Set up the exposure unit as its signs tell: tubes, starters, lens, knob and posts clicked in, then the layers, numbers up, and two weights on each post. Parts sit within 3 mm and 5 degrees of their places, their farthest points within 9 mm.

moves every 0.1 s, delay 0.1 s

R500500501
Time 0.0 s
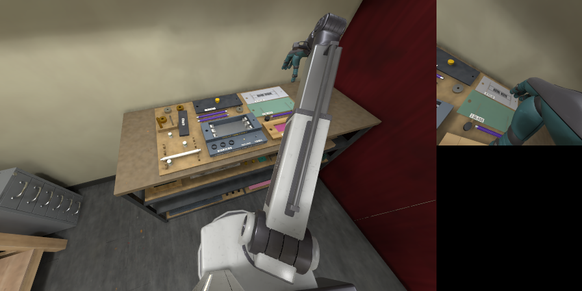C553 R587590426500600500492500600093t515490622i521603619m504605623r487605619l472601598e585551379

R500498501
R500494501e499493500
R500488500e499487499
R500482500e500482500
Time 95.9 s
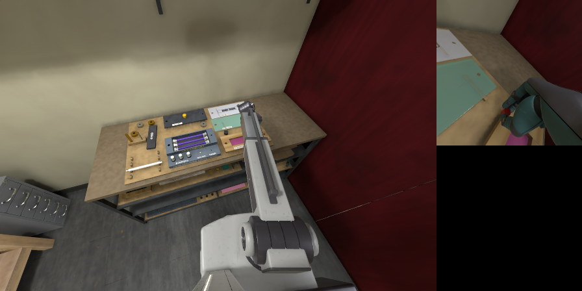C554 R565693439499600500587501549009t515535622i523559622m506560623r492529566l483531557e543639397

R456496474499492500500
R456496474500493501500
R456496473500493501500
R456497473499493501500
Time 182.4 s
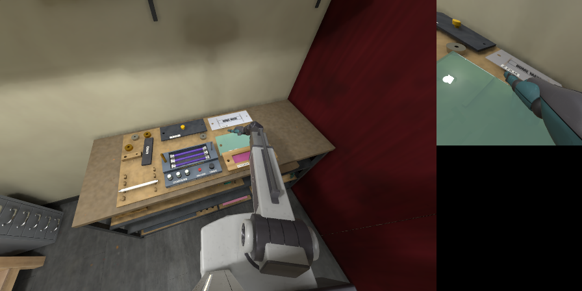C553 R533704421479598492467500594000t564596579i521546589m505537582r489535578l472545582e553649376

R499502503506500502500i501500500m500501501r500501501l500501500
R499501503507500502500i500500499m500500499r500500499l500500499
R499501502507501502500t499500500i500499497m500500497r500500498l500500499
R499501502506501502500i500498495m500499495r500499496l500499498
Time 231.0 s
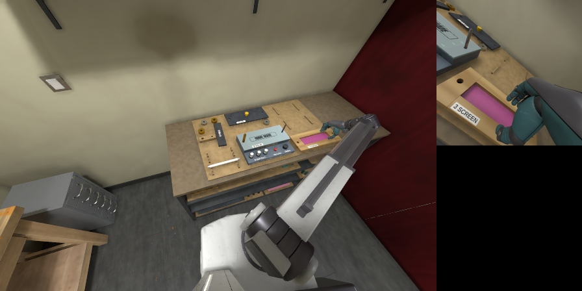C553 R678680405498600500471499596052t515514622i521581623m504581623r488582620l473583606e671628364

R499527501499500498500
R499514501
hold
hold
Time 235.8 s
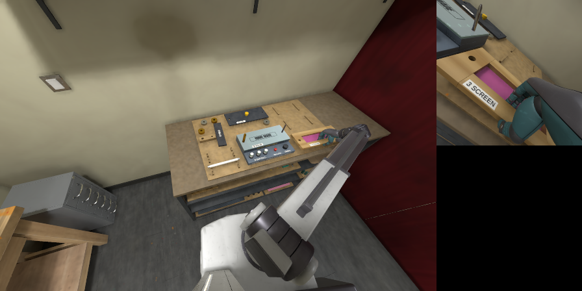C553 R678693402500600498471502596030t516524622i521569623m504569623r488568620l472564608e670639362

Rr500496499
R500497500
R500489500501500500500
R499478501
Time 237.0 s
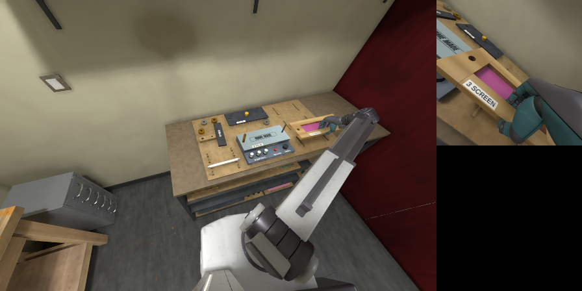C553 R661665401501600499470501595030t515524622i521569623m503569623r487569620l472564608e654614360

R448492498501499501500t500529489m501490496
R448493498
R448493499
R448492499
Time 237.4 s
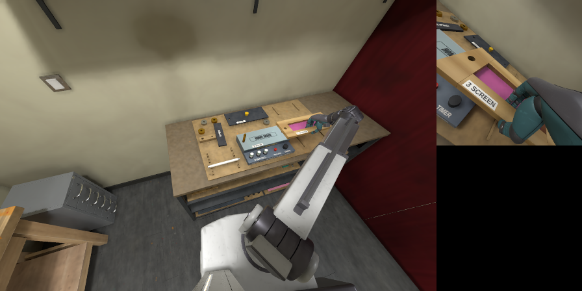C553 R639661400500600500470500595030t515524622i521569623m504569623r487569620l472564608e633611357

R448492499501499500500
R448492498
R448492498
R449493498
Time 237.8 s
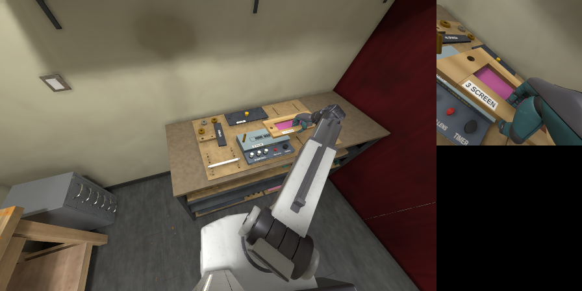C553 R616658399501600501469500595030t515524622i521569623m504569623r487569620l472564608e613609354

R449493498
R449494499501499501500
R452502499
R459513499
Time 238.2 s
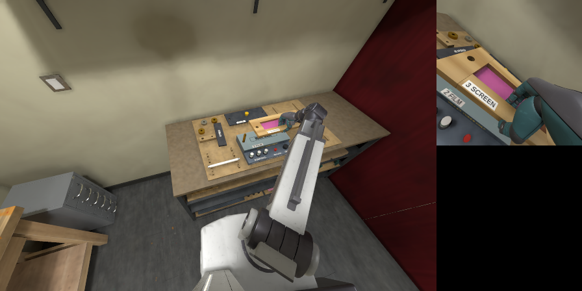C553 R594655398501600501469499595030t515524622i521569623m504569623r487569620l472564608e594607351

R474519500
R489519500
R498512500
hold
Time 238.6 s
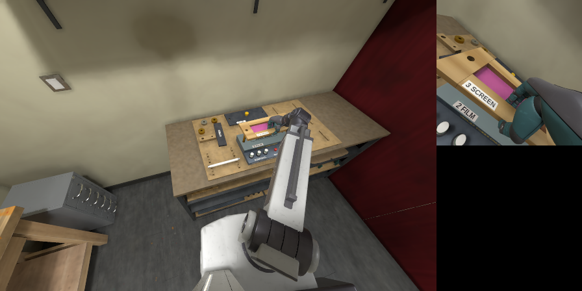C553 R582662398500600501468499595030t515524622i521569623m504569623r487569620l472564608e584613349

hold
hold
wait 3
R501499501
hold
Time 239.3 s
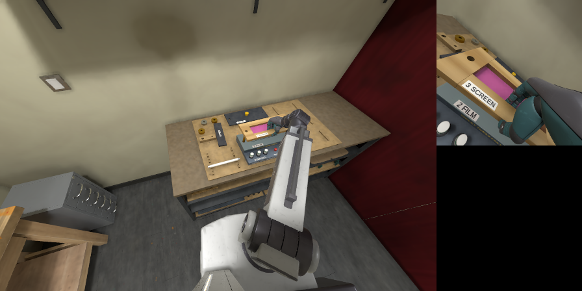C553 R582663398500600501468499595030t515524622i521569623m504569623r487569620l472564608e584614349

hold
hold
R499501502501501500500
R498503502501502500500
R498506502
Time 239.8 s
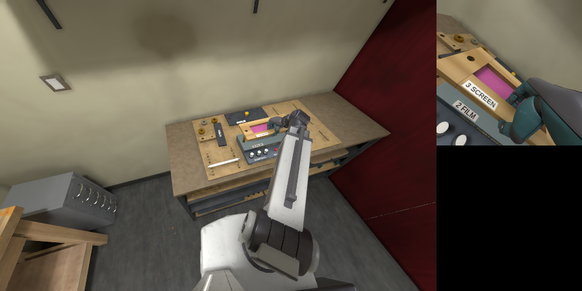C553 R582664398500600502469499595030t515524622i521569623m504569623r487569620l472564608e584614349

R499508501
R500509501
R500510501
R500510501
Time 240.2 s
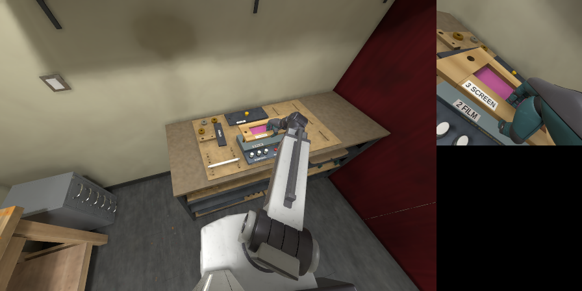C553 R582667398500600502470498595030t515524622i521569623m504569623r487569620l472564608e583617349

R500508501
R500504500t502529490m500489496r501495499
R500501500
hold
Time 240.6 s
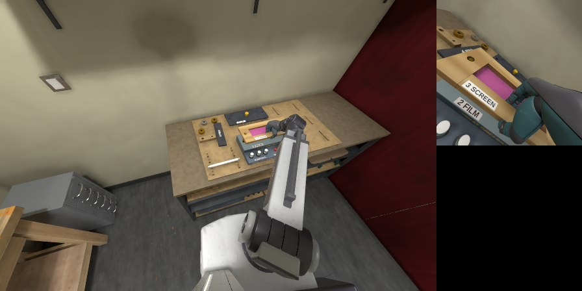C553 R582670398500600502470498595030t515524622i521569623m504569623r488569620l472564608e583620349

hold
R500505501
R500511501
R500514501
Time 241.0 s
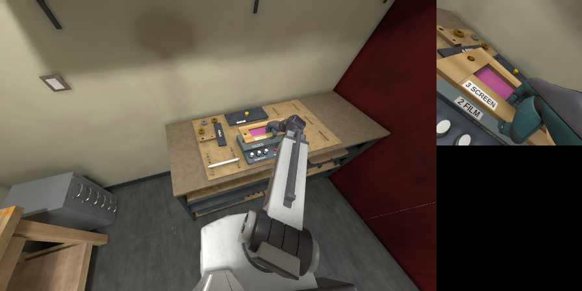C553 R582672398500600502470499595030t515523622i521569623m504569623r488569620l472564608e583621349

R500514501
R499514500
R499514500
R500514501
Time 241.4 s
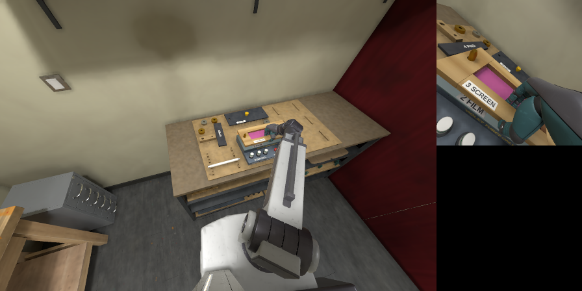C553 R581679398500600502470498595030t515523622i521569623m503569623r488569620l472564608e583626349

R500514501
R500512501
R500509500
R500505500
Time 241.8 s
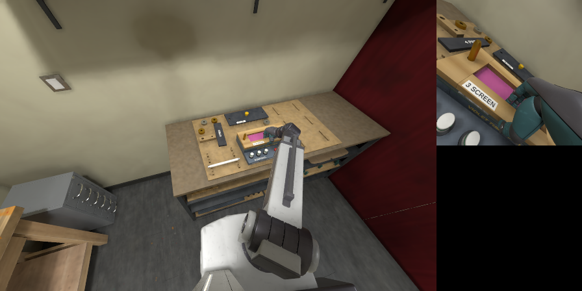C553 R582685398500600502470498595030t515523622i521569623m503569623r488569620l472564608e583631350

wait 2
R500500501t501522493i499487497m501492497r500496499
Rt500508498i500495499m500497499r500499500
Rt500499500i500501500m500501500r500501500
Rl500501500
Ri500501500m500501500r500501500l500502500
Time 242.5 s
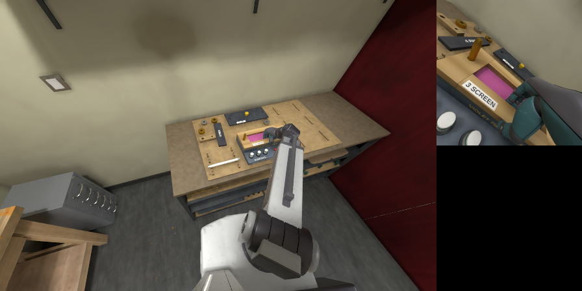C553 R582686398500600502470498595032t515522622i521569623m504570623r488570620l472564608e583632350

Rt500499500i500501500m500501500r500501500
Rt500498500i500503500m500503500r500503500l500504500
Rt500495500i500506500m500506500r500507500l500508500
Rt500495500i500507500m500507500r500508500l501510499
Rt500497500i500505500r500505500l500510499
Rl500507499
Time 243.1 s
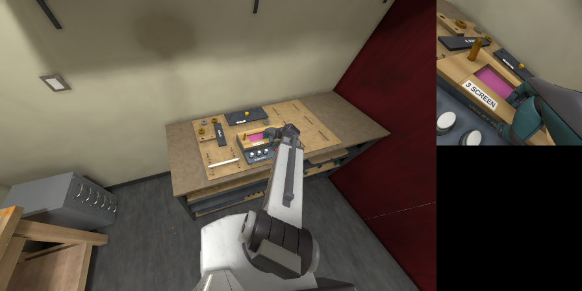C553 R582685398500600502470498595043t515517622i521576623m503576623r488576620l472573608e583632350

Rt500501500
hold
R500494501
R500488501
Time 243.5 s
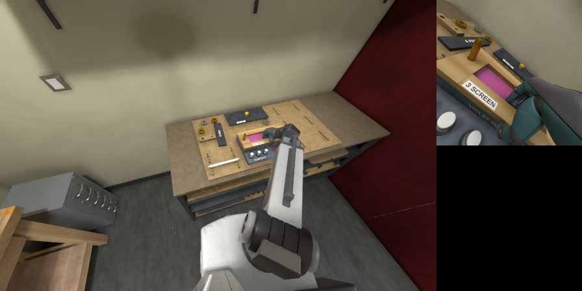C553 R582686398500600502470498595046t515517622i521578623m503578623r488578620l472579607e583632350

R500486501
R499488501
R499493501
hold
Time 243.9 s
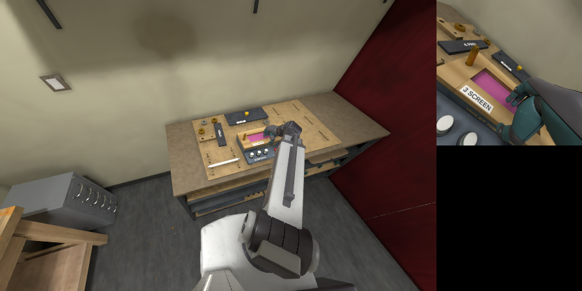C553 R581680398500600502470498595046t515517622i521578623m503578623r488578620l472579607e583628349

hold
hold
R501497500
R501495500
R500496501
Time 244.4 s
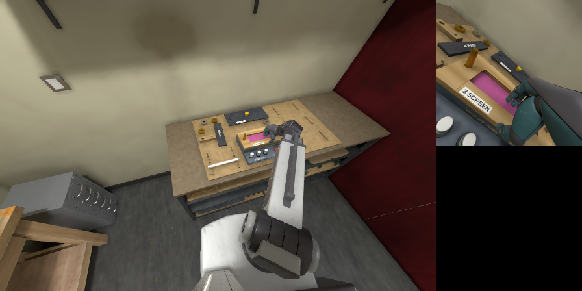C553 R581679398500600502470498595046t515517622i521578623m503578623r488578620l472579607e583627349

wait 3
Rt500499500i500501500
Rt500494501i500508500m501504500r500495499l500499500
Rt500484502i501517499m501513501r500478492l502487500
Rt500477500i502522496m502521500r502462477l505469492
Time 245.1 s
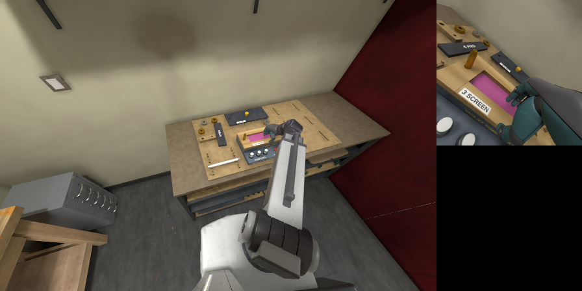C553 R581678398500600502470498595048t515516622i521580623m504579623r488577620l472579607e583626349

Rt500478499i502518496m502522499r503462468l509458474
Rm502515499r503476471l508467467
Rt500494499m501508499r502490483l505483474
Rr501497493
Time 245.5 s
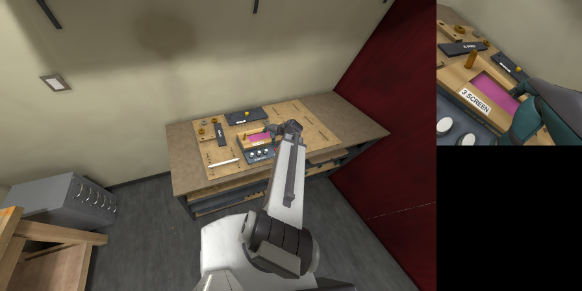C553 R581678398500600502470498595093t515492622i523602620m506602623r490536590l480538587e583626349

Rr500499497
R496500502500498500500t500503500i500497501m500496500r500498494l501499496
R488500506500495500500t500507500i500494502m500492500l501499496
R478500510499491500500t500510500i500491503m500489500
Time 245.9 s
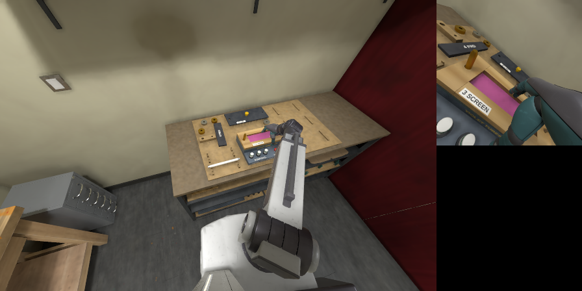C553 R581678398500600502469498595093t515490622i523603619m506605623r491533582l481533574e583626350

R469500514499486499500t500511500i500490503m500489500
R463500516500483500500t500503500i500498500m500498500r500500498
R461500517500482500500t500513500i500493501m500493500r500499496l501500498
R461500518500482500500t500501500i500498500m500498500r500500499l501500500
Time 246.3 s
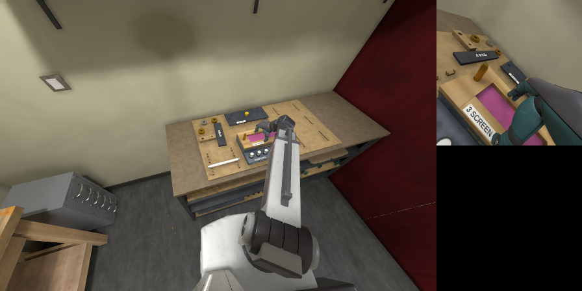C553 R568678404501600501451499587076t515501622i523593622m506593623r491531579l482532571e576626357

R460499518500482500500t500501500i500499500m500499500l500500501
R460499517500483501500t500511499i500494501m500493500r500500498l501500499
R460500517500483501500t500500499i500499500m500499500r500500501l500500501
R461500517500482500500t500499500r500499500
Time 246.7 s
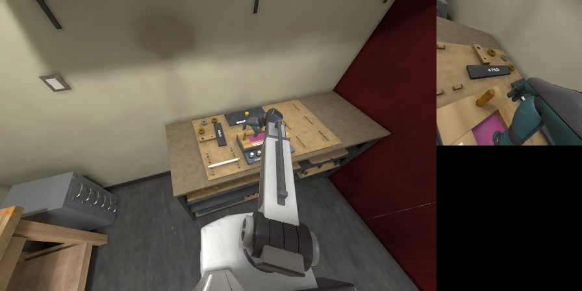C553 R551678411501600501430500571070t515506622i523590622m506590623r491531578l482532570e567625369

R461499517500482500500t500494500i500503500m500503500r500500501
R461499518499483501500
R461500518499483501500
R461500517500482500500
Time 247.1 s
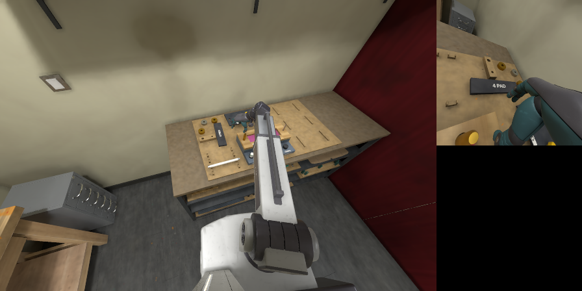C553 R534677418501600501414500550070t515505622i523590623m506590623r491531579l482532570e556625382

R461500517500482500500
R463503516500482501500
R467507514500483501500
R472511512500483500500
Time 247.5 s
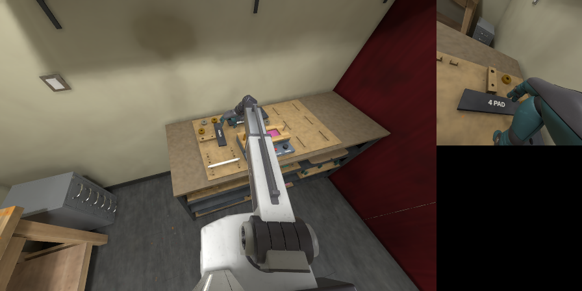C553 R517678425501600501403501525070t515505622i523590623m506590623r491531579l482532570e544626396

R477516511500483500500
R483522509499483500500
R488527506499483500500
R493527504500485501500
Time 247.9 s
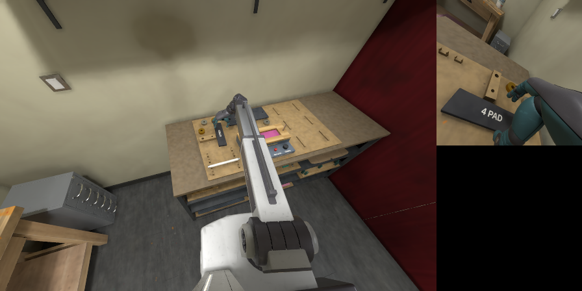C553 R507683429501600501400501502070t515505622i523590623m506590623r491531579l482532570e534632408

R497522502500489501500
R499515500500494500500
hold
R501501500500499500500
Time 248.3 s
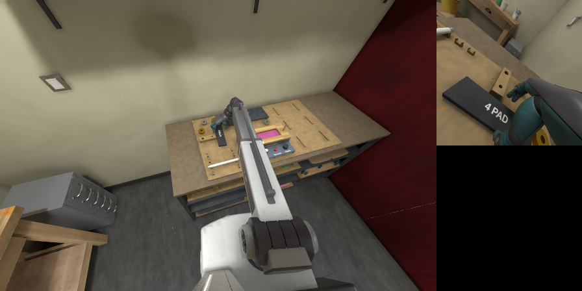C553 R503702435501600500401501483070t515505622i523590623m506590623r491531579l482532570e531647419

hold
hold
R502507502
R503513502
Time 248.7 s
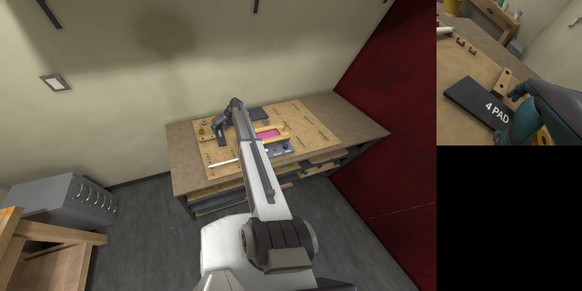C553 R503702435501600501402501482070t515505622i523590623m506590623r491531579l482532570e531648419

R503514502499500499500
R502512501
R500506500500500500500
hold
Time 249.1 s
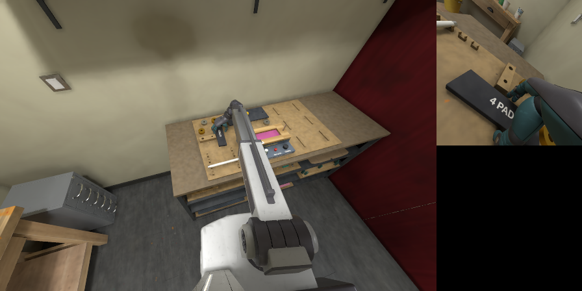C553 R504708436502600500402501482070t515505622i523590623m506590623r491531579l482532570e531652420

hold
hold
Rt500503500i500497500m500497500
Rt500507500i500494500m500493500
Rt500510500i500491500m500490500
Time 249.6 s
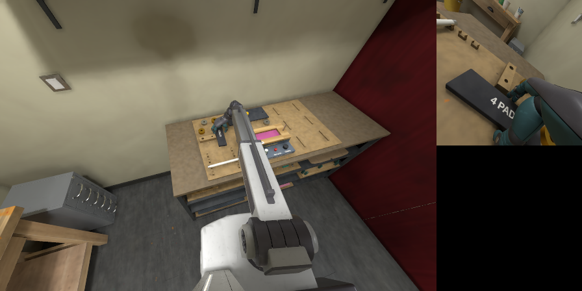C553 R504708436501600500402501482067t515506622i523589623m506589623r491531579l482532570e531653420

Rt500510500i500494500m500494500
Ri500493500m500495500
Rt500500499i500497501m500498500r500500499
Rt501509499i500492500m500493499r500499496l501500497
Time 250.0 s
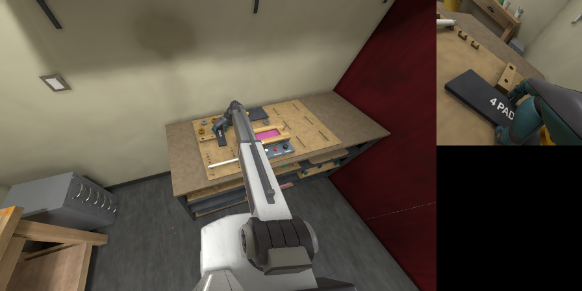C553 R504708436501600500402501482056t515512622i523583623m506583623r491531579l482532570e531653420

Rt501518497i499489500m500489498l502499496
Rt501521497i499489499r500499496
Rt501523496i499487499m500488498r500499496l502500496
Rr500499496l502500496
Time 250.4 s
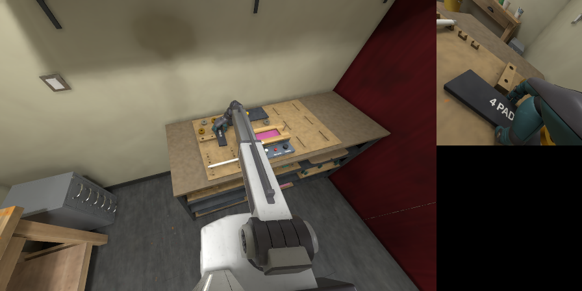C553 R504708436501600500402501482054t515512622i523581623m506581623r492530575l483531567e531653420

Rm500487497r500499496
Rt502523495r500499496l501499496
R501497500
R501491500r500499496l500499497
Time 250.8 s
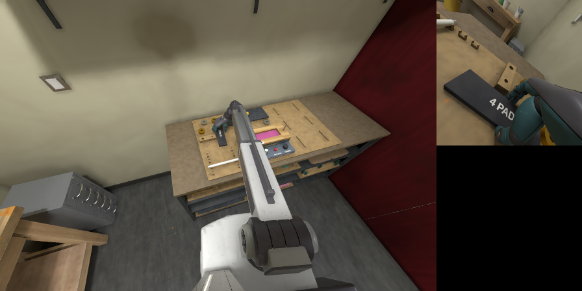C553 R505701431501600500402501481054t515512622i524581623m507581623r492529571l484531562e532646415

R501486501t501522496r500499496l500500498
R501484501
R500488500r500500496l500501498
hold
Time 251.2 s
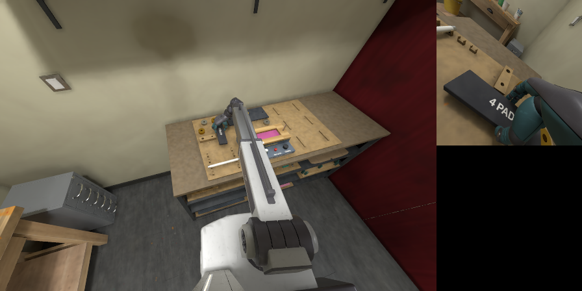C553 R504703436501600500402501482054t515512622i524581623m507581623r492528568l483530559e532648420

Rt501523495r500500497
R501499501
Rr500500497
hold
R501498500500501500500
R502491501500504500500
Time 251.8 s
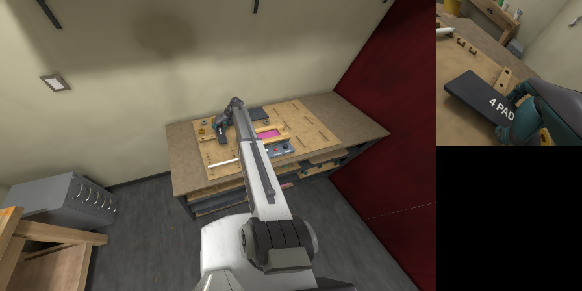C553 R504702436501600500402501482054t515512622i524581623m507581623r492528565l483531557e531647420

R504482503500507500500
R511476508500512500500
R520475514499516500500
R531481522499517500500
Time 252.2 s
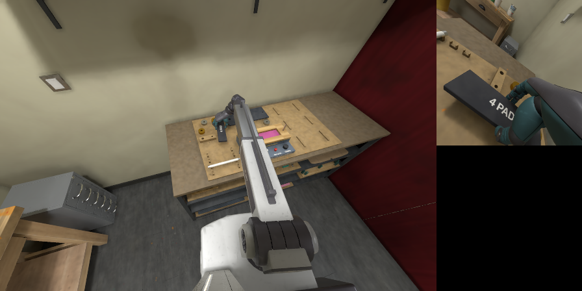C553 R506695437501600500400501493054t515512622i524581623m507581623r492528565l483531557e534641418

R539489528500518500500
R542493530500518500500
R542493528500518500500
R542493522500518500500
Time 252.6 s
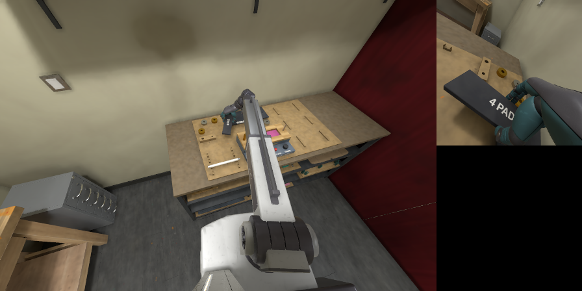C553 R522689448501600498402501519054t515512622i524581623m507581623r492528565l483531557e548636422

R542494516500518500500
R540494507500517500500
R538494499500517500500
R538494490500518500500
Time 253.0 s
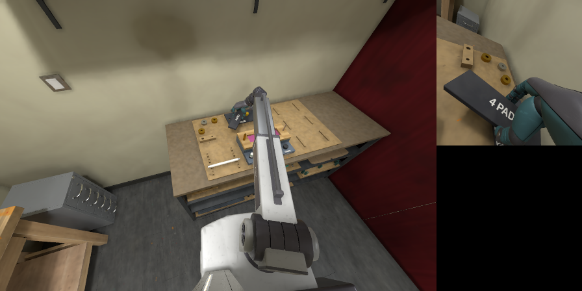C553 R539686455500600498411501545054t515512622i524581623m507581623r492528565l483531557e562634423

R537495482500518499500
R535495474500518499500
R534495467500518500500
R534495462499518500500
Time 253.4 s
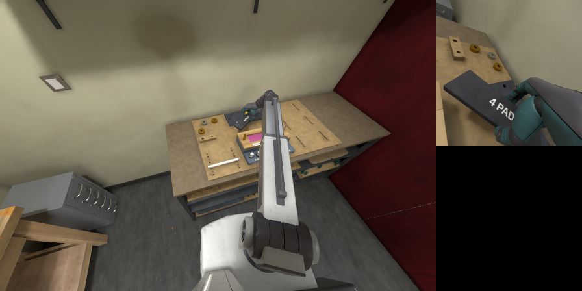C553 R555684448499600498426501567054t515512622i524581623m507581623r492528565l483531557e573632409

R533495461499517499500
R533495461499517499500
R533495461499517500500
R531497463499517500500
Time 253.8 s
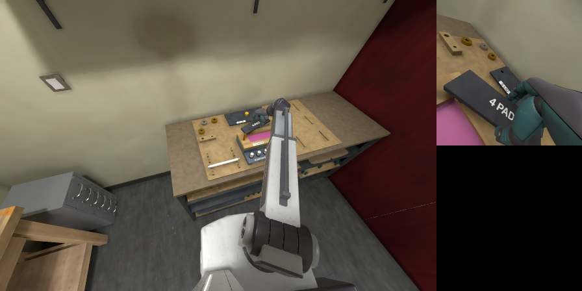C553 R569675428499600497443502582054t515512622i524581623m507581623r492528565l483531557e581623383

R528500467499517499500
R518506478499513499500
R509512491500508500500
R502509499500504500500
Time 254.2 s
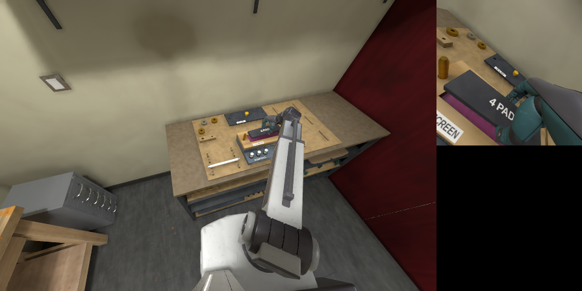C553 R582675412498600497467502595054t515512622i524581623m507581623r492528565l483531557e586623366

R500503500
Rt502522496m499488498r500501498
R500500501
R500500501499500500500
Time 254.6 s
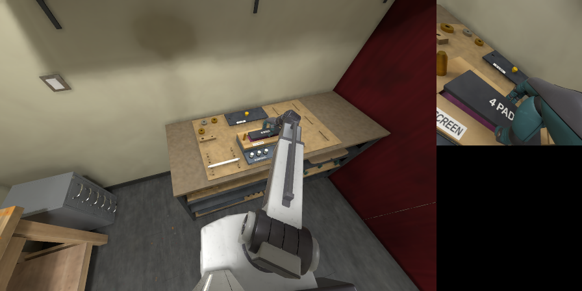C553 R583677412498600497471502596054t515512622i524581623m507581623r492528564l483531557e586625365

R500501500498500500500t502523495
R500502499498499501500
R500502499497499501500
R500502500497499501500
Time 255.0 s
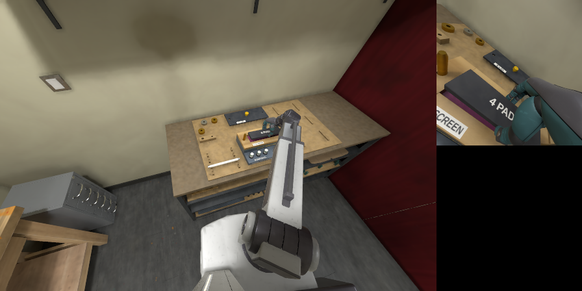C553 R582678411497600495470504595054t516512622i524581623m506581623r492529564l483531557e586625365

R500504500
R500507500
R500508501
R500507501
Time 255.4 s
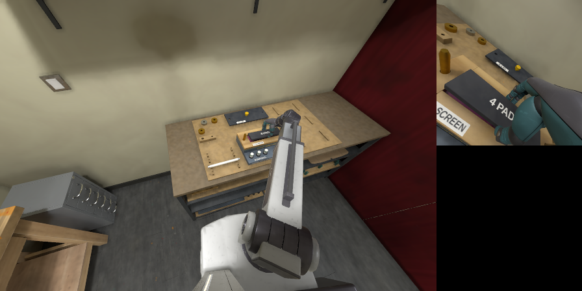C553 R582680411496600493470506595054t516512622i524581623m506581623r492529564l483531557e587626366

hold
hold
hold
Rt500512499i500493500m500494499r500500499
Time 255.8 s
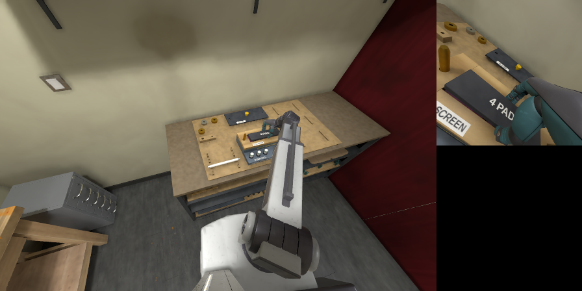C553 R582681411497600493470505595054t516512622i524581623m506581623r492529564l483531557e587627366

Rt499500500i500501500m500501500r500499500l501500500
Rt500499500r499500500l499500500
Ri500501500m500501500r500500499l499500500
R500502501t500500499i500501500m500501500r500501500l500500501
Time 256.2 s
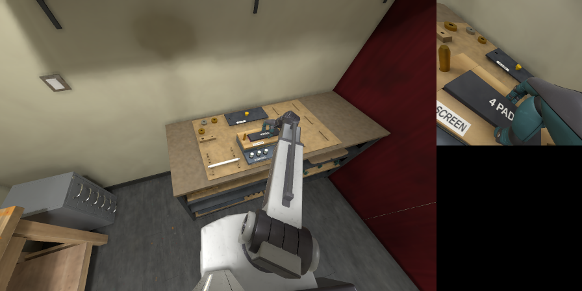C553 R582681411497600493470505595057t516510623i524582623m506581623r492528564l483531556e587627366

Rt500499500i500501500m500502500l501500500
Rt500495500i500505500m500507501r500500501l501500501
Rt500495500i500506500m500510501r500499505l500500506
Rt500497500i500504500m500511501r499499506l500499507
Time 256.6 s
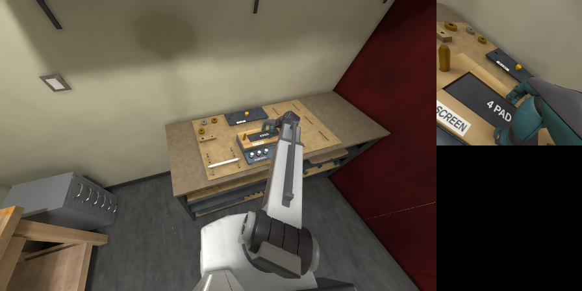C553 R582681411497600493470505595061t516507623i524585623m506582623r493529565l483531557e587628366

Rm500511500r499502509l500501507
Rt499501500m500509500l500501504
Rm500507500r500502505l500501503
R500499501r500501503l500501502
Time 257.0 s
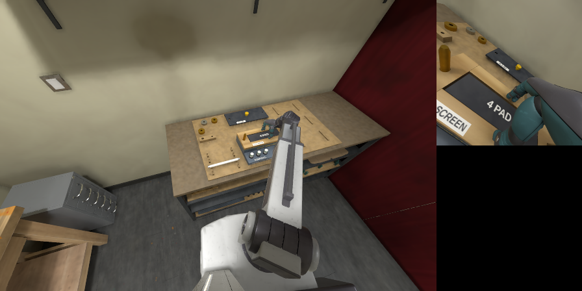C553 R582681411496600493470505595068t515506622i524588623m506590623r492530574l482531564e587627366

R500493501r500501503l500501506
R500488501m500499500
R500486500m500495500
R500489500
